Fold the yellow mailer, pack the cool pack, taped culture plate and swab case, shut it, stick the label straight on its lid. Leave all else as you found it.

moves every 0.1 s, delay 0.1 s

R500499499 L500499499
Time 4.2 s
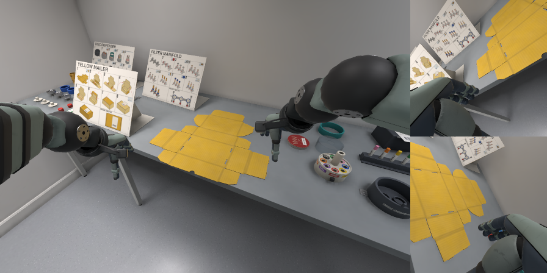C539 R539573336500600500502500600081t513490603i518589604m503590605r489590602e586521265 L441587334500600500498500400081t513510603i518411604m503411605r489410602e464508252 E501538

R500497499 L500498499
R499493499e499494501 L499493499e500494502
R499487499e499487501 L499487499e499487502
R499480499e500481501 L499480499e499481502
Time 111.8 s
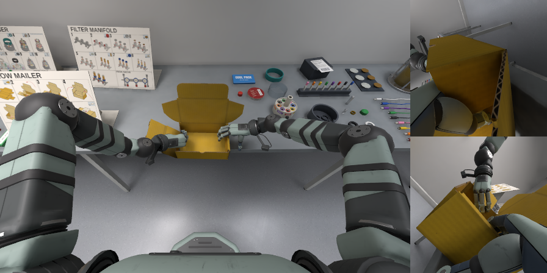C555 R521655355459591504409459509081t542478595i520576605m504577605r490577602e586580300 L471655359505558581401495509000t512466604i518456605m504457605r488460602e421562307 E500555

Rt516499491i498500500
Rt517500489 Li497529480r502508496
Rt516499487
Rt515499486
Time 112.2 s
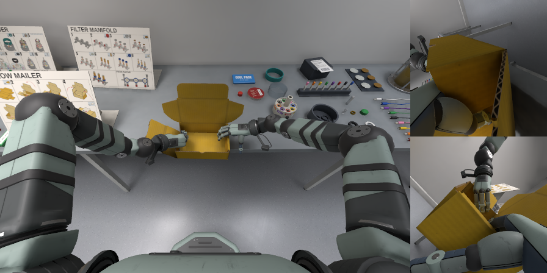C555 R521655355459591504409459509081t562481587i518576606m504577605r490577602e586580300 L471655359505558581401495509000t512466604i518456605m504457605r490460602e421562307 E500555

Rt514502487
Rt512503488
Rt512504486
Rt511505485
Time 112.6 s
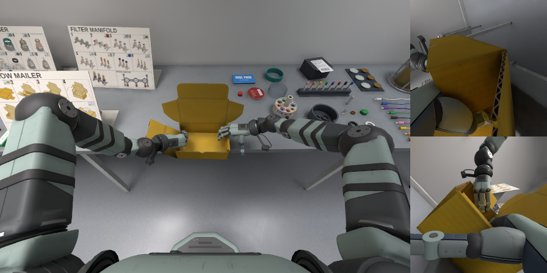C555 R521655355459591504409459509081t580483571i517577605m504577605r490577602e586580300 L471655359505558581401495509000t512466604i518456605m504457605r489460602e421562307 E500555

Rt510506485
Rt509506486
Rt506505489
R498500498500501498500t505504488
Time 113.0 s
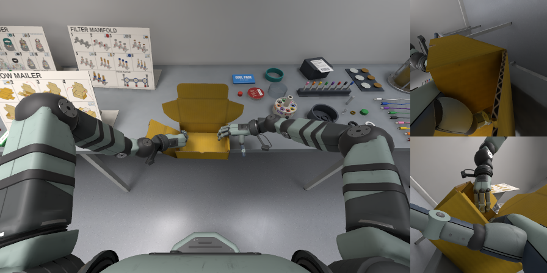C555 R521655355459591504409459509074t593490553i517577605m504577605r490577602e586580300 L471655359505558581401495509000t512466604i518456605m504457605r489460602e421562307 E500555

R493500496500502496500t504503488
R489501494499503494500
R488501494499503492500
R491504495499503493500
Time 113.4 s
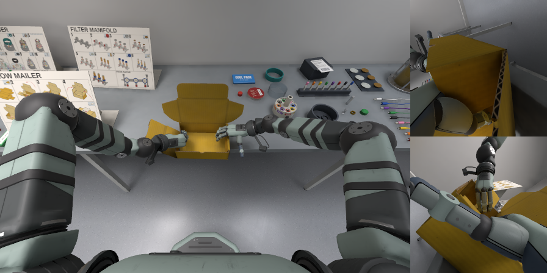C555 R519656354464593505408464512068t599496540i517577605m504577605r490577602e585577301 L471655359505558581401495509000t512466604i518456605m504457605r489460602e421562307 E500555

R495507496500502496500
R498511497500501498500
R499512498
R500509499
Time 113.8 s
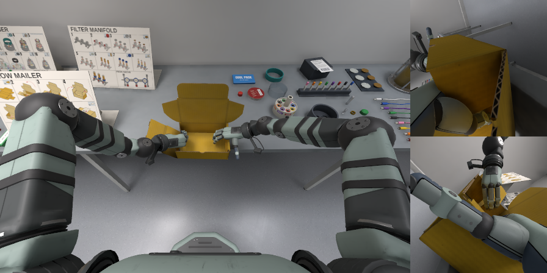C555 R517659353471596505406471515068t600496539i517577605m504577605r490577602e583576302 L471655359505558581401495509000t512466605i518456605m504457605r489460602e421562307 E500555

R500504499
hold
hold
R501505499
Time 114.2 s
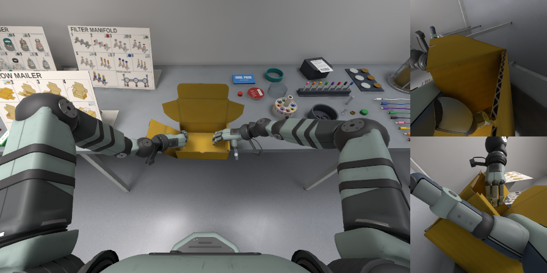C555 R516661353471596505406471515068t600496539i517577605m504577605r490577602e582577303 L471655359505558581401495509000t512466605i518456605m504457605r489460602e421562307 E500555

R501509499
R501512499
R501514498
R502514498
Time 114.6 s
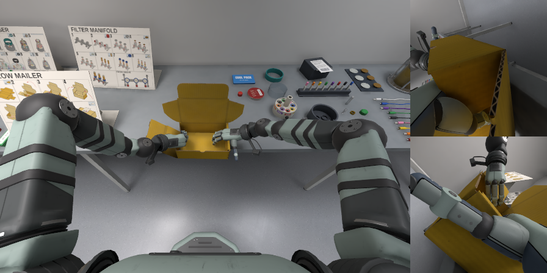C555 R516662354471595506406470514068t600496539i517577605m504577605r490577602e581578304 L471655360505558581401495509000t512466605i518456605m504457605r489460602e421563307 E500555

hold
hold
R502515497
R502516497
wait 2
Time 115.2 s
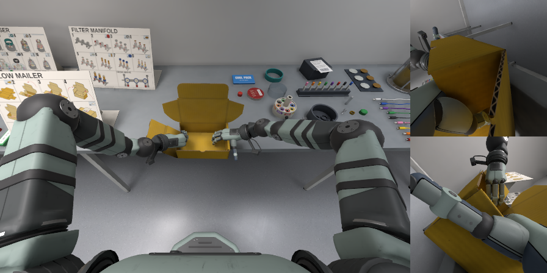C555 R516662355471595507406470514068t600496539i517577605m504577605r490577602e581579304 L471655360505558581401496509000t512466605i518456605m504457605r489460602e421563308 E500555

R503512497
R503508497
R502507497
hold
hold
